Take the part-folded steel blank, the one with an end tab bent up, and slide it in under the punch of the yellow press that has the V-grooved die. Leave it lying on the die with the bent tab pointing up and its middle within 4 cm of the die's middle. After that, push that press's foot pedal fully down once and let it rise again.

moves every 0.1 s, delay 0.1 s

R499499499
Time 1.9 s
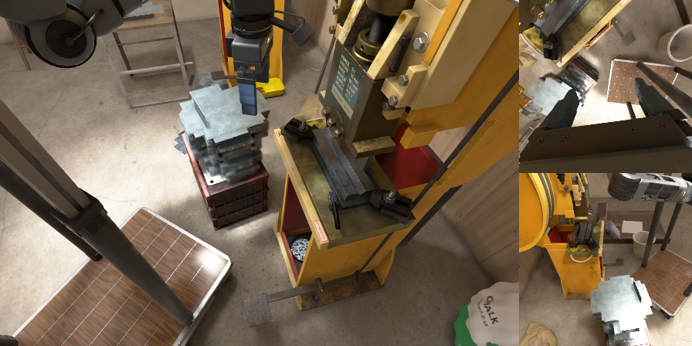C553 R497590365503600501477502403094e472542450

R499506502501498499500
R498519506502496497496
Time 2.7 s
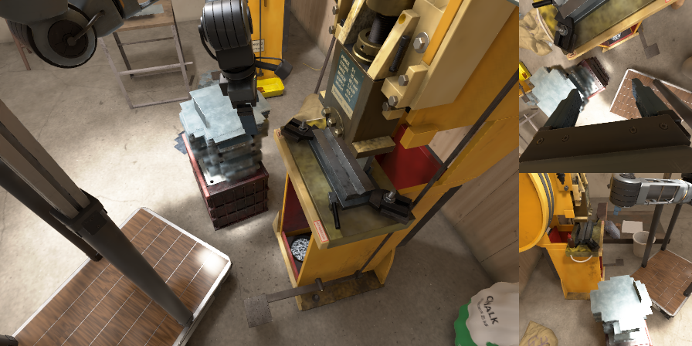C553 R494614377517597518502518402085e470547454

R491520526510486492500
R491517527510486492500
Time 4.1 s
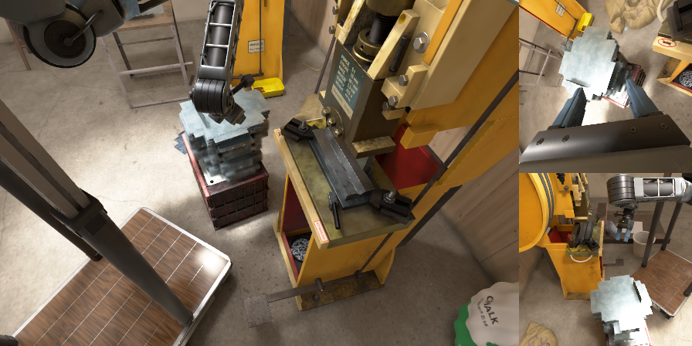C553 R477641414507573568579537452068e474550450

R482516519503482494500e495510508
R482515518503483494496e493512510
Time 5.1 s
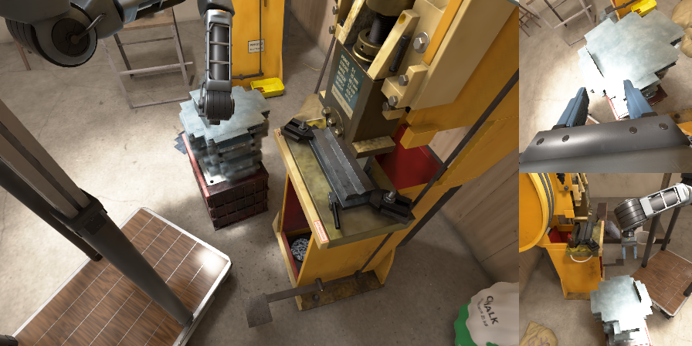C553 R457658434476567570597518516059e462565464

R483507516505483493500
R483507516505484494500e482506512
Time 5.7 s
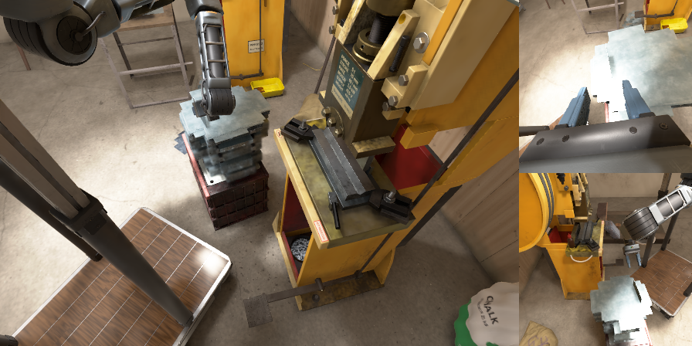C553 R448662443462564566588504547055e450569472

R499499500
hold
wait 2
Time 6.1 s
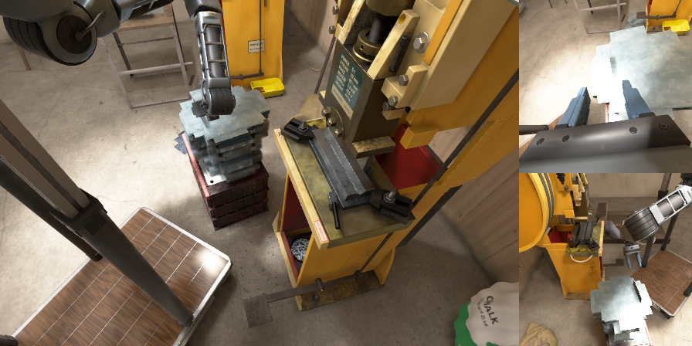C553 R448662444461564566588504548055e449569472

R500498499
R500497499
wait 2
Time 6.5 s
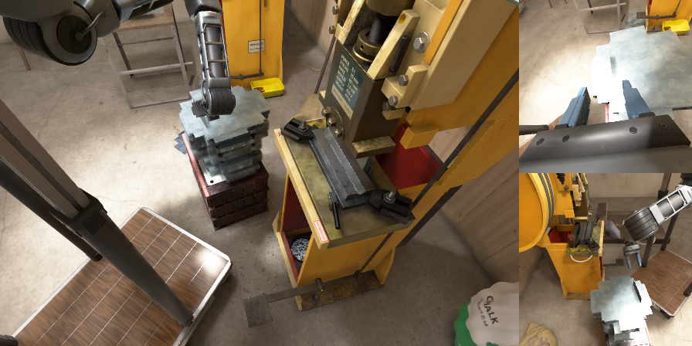C553 R448662444461564566588504548055e450569472

R499500500
R498506506
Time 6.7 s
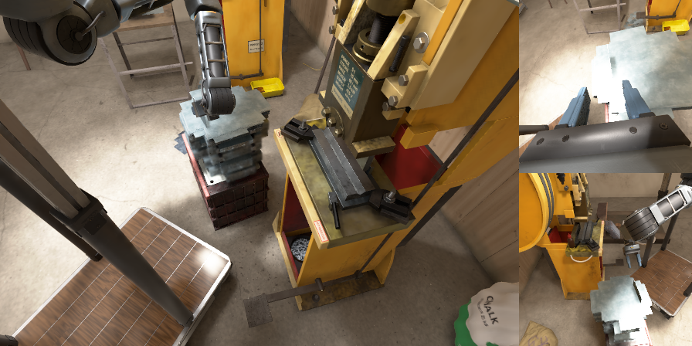C553 R448662444461564566588504548055e449569472

R496515513
R494522519500500499500
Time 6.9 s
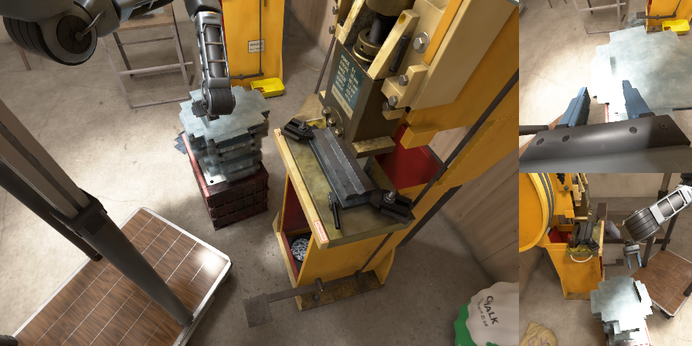C553 R448663445461564566588504548055e449570473

R493526522500500499495
R493527523
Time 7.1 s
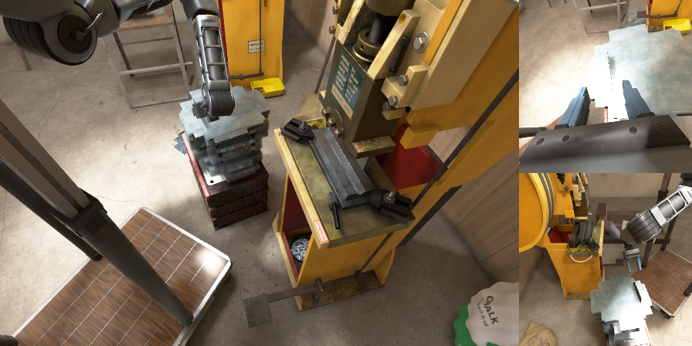C553 R447668449461564566588504548055e446572474

R492527522500500500485
R491525520
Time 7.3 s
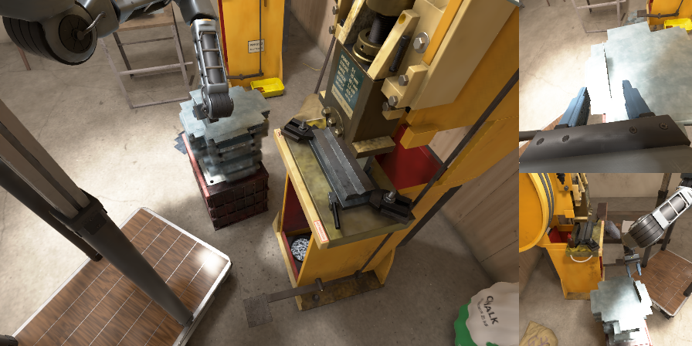C553 R445675454461564566588503548051e444574475

R490523519500500499493e477519508
R491521516e471524509
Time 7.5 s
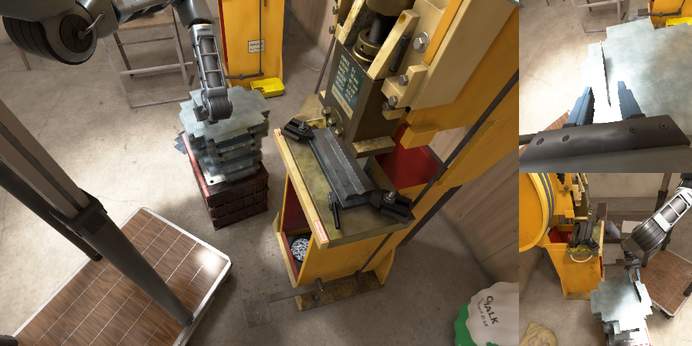C553 R443681459461564566588504548040e441577476

R492519514e471522508
R494514511e478516505
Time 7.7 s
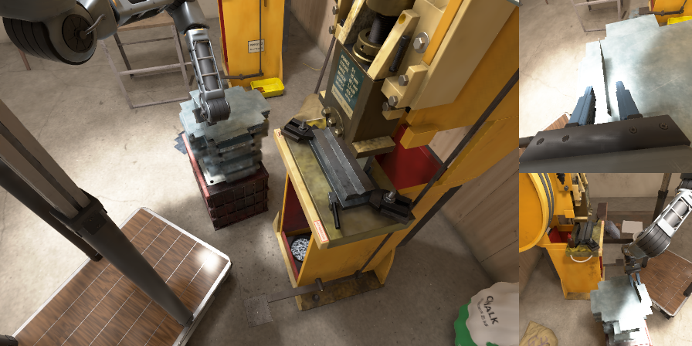C553 R441686463461564566588503548035e434582478

R494510509e483512503
R497505505e490507502
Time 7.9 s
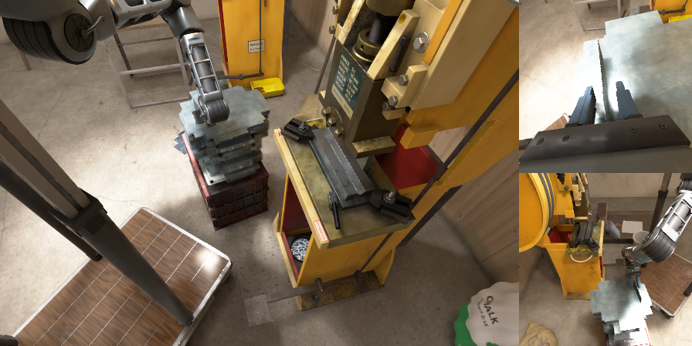C553 R440689465461564566588503548035e430586479

hold
R500498499
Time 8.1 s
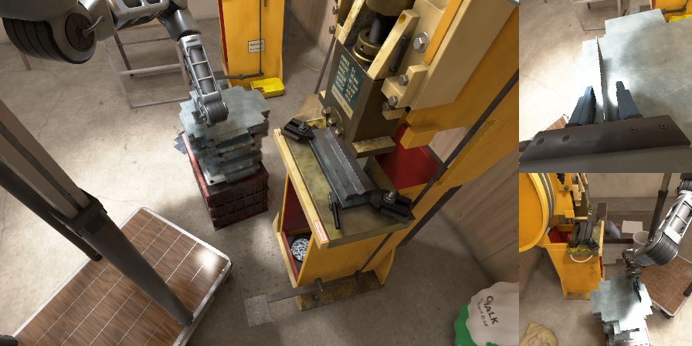C553 R439691467461564566588503548035e427588480

hold
R500498499500500500464
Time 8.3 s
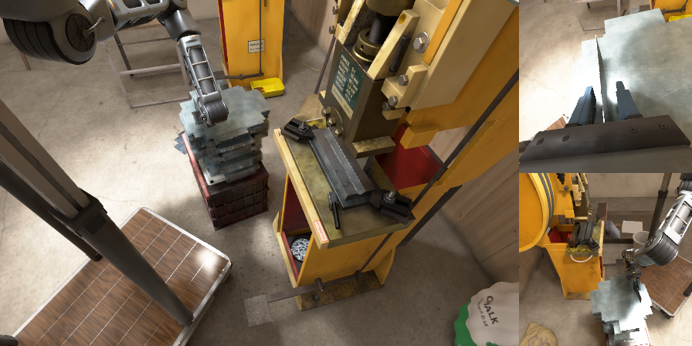C553 R439691467462564566588503548035e427588480

hold
hold
R499499500
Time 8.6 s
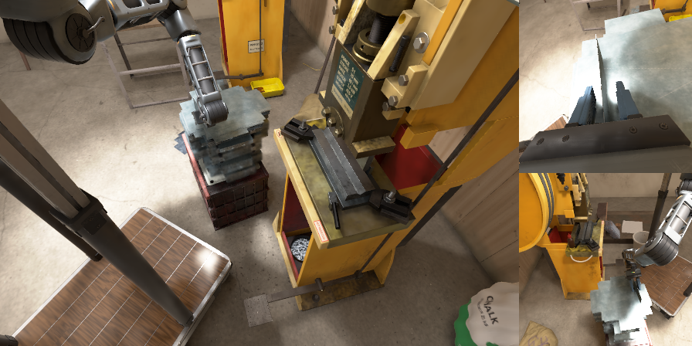C553 R439691467462565566588503548035e427588480

hold
hold
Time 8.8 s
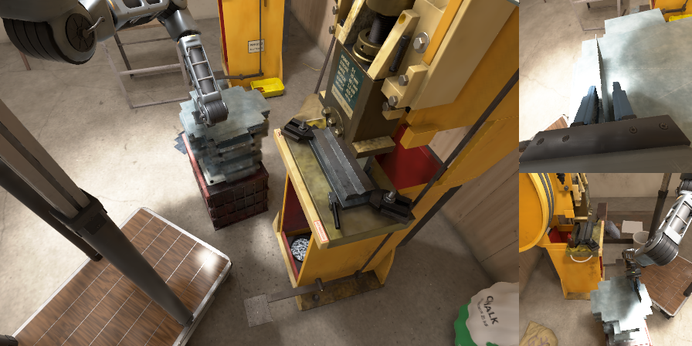C553 R439691467462565566588503548021e427588480

R500498499
hold
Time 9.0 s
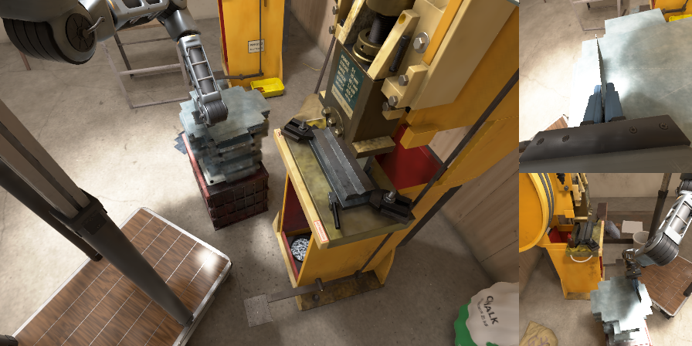C553 R439691467462564566588503548006e427588480

R500496499
R500487499
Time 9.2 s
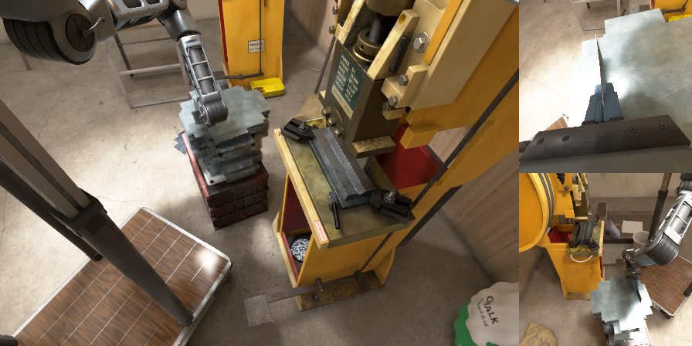C553 R439691467462565566588503548005e427588480

R501475497
R503465488501501499500
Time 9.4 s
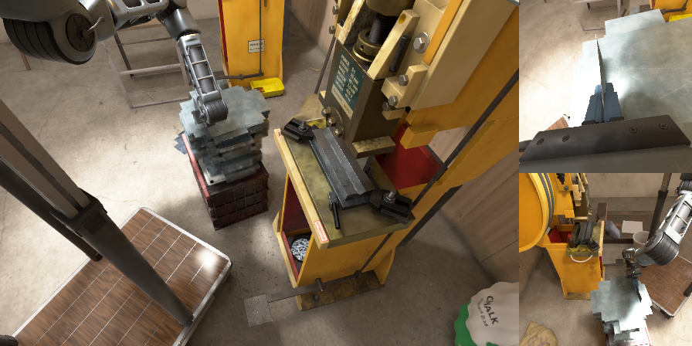C553 R439689466461565566588504548005e427587480

R505460477
R507458470502502499500
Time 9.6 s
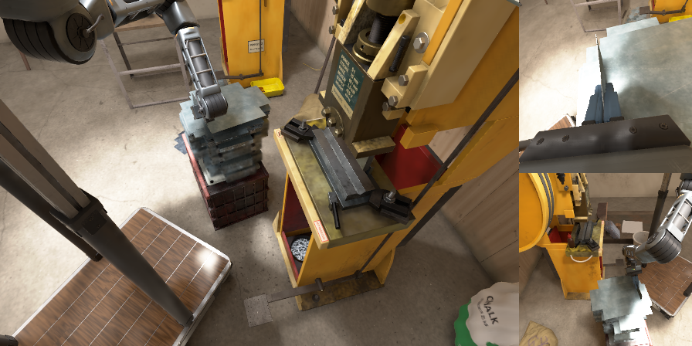C553 R439682464462565566588504548005e426582481

R508458468502503499500e520486495
R508459466502503499500e537475489
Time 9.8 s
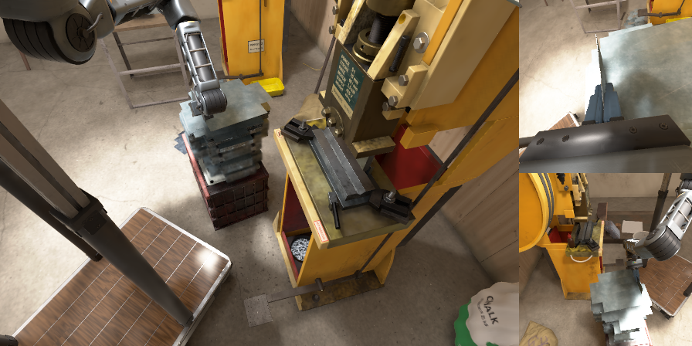C553 R441673458463565566589503546005e429579481

R508459466502503499500e549463483
R508458466501503499500e551461477
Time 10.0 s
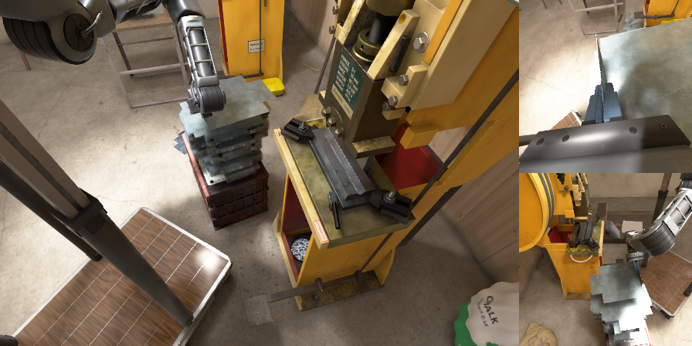C553 R442665451465565568590503544005e436575479

R508458465501502499500e545463474
R509462462501502498500e547465467
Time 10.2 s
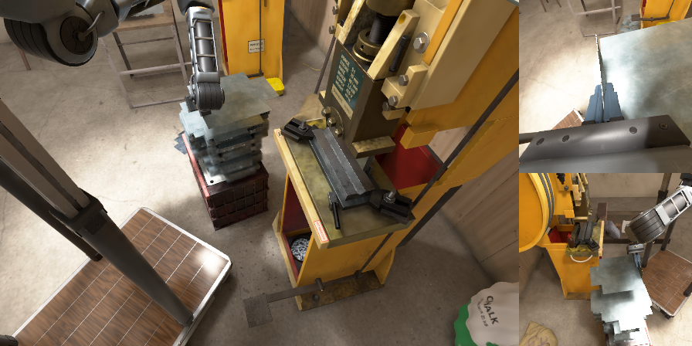C553 R444656444466564569591503542005e446566474

R510466459501503498500e546473463
R511471456501503499500e548476454
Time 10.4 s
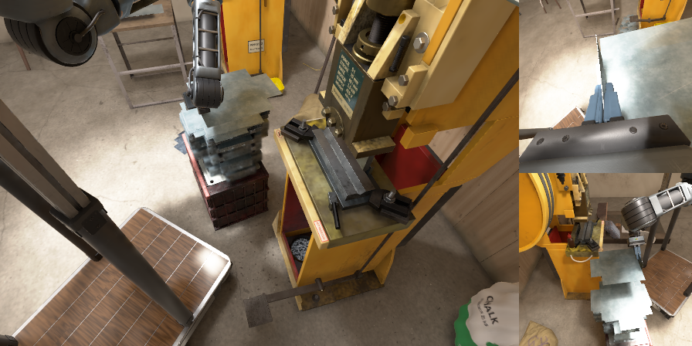C553 R446648436468565569591502541005e456558468

R512477453501503499500e546485452
R513483450501503498500e542496453
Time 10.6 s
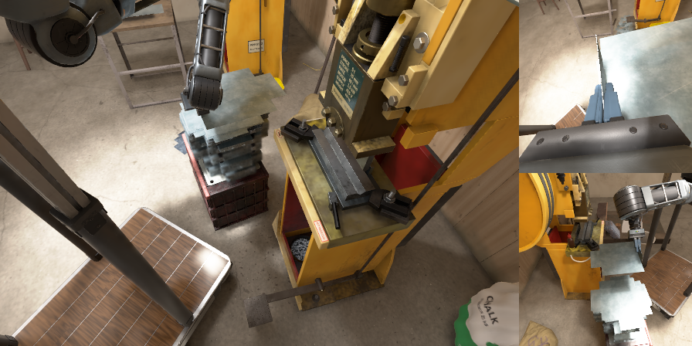C553 R448642426469565570592502538005e466553459

R513489449501503498500e542494444
R514495449501503499500e539497441
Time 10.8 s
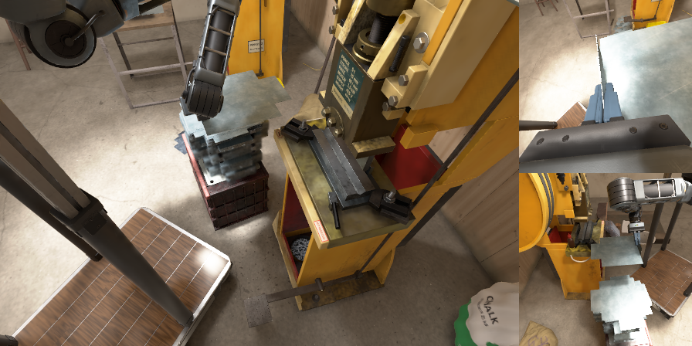C553 R451638416471564571593501536005e475552449

R515498448501503499500e533505445
R514500448501502498500e527512450
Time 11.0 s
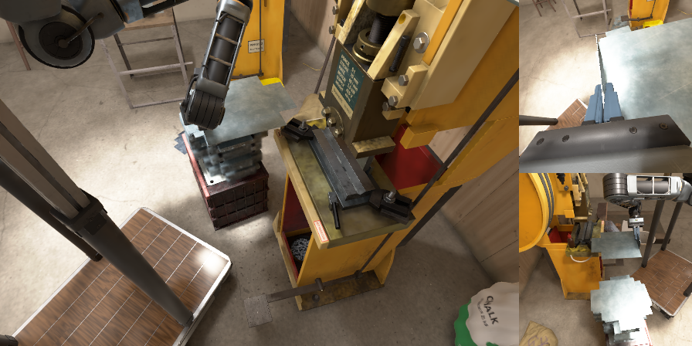C553 R454637405473564572594501534005e484551437

R515500449501502498500e523502443
R518501451500503498500e519491443
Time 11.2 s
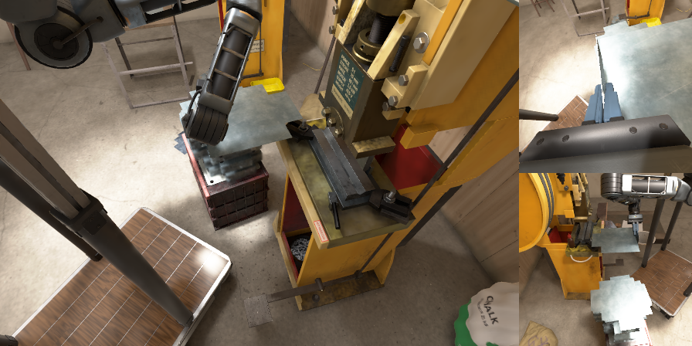C553 R457638394474564572595501533005e490554426

R523501453500503498500e514495449
R526502456e510504458
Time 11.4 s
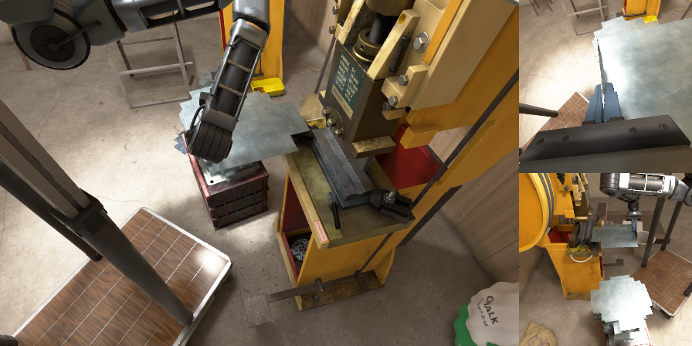C553 R461638383476564573595501531005e494552414

R529503460501501498500e507508464
R532503464500502498500e505507469
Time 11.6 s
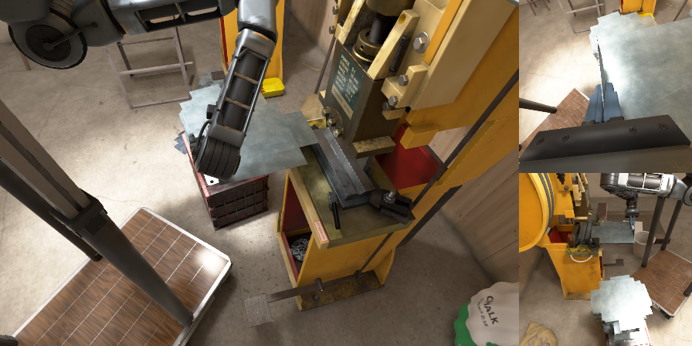C553 R467639374477564573596501529005e497553405

R531503468e503499466
R525502475e501491466
